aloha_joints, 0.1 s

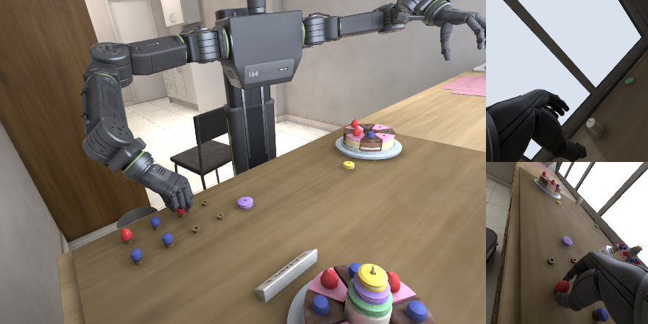R joints 89 70 -115 73 139 -55 -79, 494 -420 36, -6 3 -100, 50 87 0, 10, tips 13 24 105, 13 56 106, 5 36 62, -8 34 55, -18 33 49. L joints 97 80 -86 122 51 -58 56, 543 330 272, 37 2 -93, -93 -5 -37, 60, tips 13 -3 105, 17 -76 105, 4 -75 105, -10 -76 102, -23 -77 91. Torso joints 683. Base. Camera 1001 -426 369, -85 28 -44, 36 93 -11
[1.694, 1.392, -1.510, 2.121, 0.890, -1.019, 0.971, 0.74, 0.013, -0.003, 0.105, 0.017, -0.076, 0.105, 0.004, -0.075, 0.105, -0.010, -0.076, 0.102, -0.023, -0.077, 0.091, 1.554, 1.230, -2.000, 1.271, 2.429, -0.965, -1.381, 0.12, 0.013, 0.024, 0.105, 0.013, 0.056, 0.106, 0.005, 0.036, 0.062, -0.008, 0.034, 0.055, -0.018, 0.033, 0.049, 0.683, 0.000, 0.000, 0.000]

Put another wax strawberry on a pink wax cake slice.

[1.694, 1.391, -1.510, 2.120, 0.890, -1.019, 0.971, 0.74, 0.013, -0.003, 0.105, 0.017, -0.076, 0.105, 0.004, -0.075, 0.105, -0.010, -0.076, 0.102, -0.023, -0.077, 0.091, 1.552, 1.230, -1.999, 1.271, 2.429, -0.964, -1.382, 0.00, 0.013, 0.029, 0.103, 0.013, 0.051, 0.104, 0.005, 0.036, 0.062, -0.008, 0.034, 0.054, -0.018, 0.033, 0.049, 0.683, 0.000, 0.000, 0.000]
